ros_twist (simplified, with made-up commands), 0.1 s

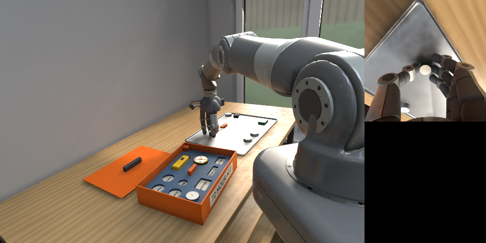R 31 -767 30, 0 0 -100, -1 -100 0, 26, tips 0 -25 176, 30 23 178, 0 24 179, -30 23 178. Base. Camera 315 243 484, -13 -93 -35, -98 18 -9

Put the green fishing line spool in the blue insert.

twist: {linear: {x: 0.003, y: 0.012, z: 0.008}, angular: {x: 0.00, y: 0.00, z: 0.00}}
gripper: {position: 0.009}
thumb: {thumb_x: 0.000, thumb_y: 0.023, thumb_z: -0.001}
index: {index_x: 0.000, index_y: -0.015, index_z: 0.000}
middle: {middle_x: 0.000, middle_y: 0.000, middle_z: 0.000}
ring: {ring_x: 0.000, ring_y: -0.016, ring_z: 0.000}
cmd_vel: {linear: {x: 0.000, y: 0.000}, angular: {z: 0.00}}
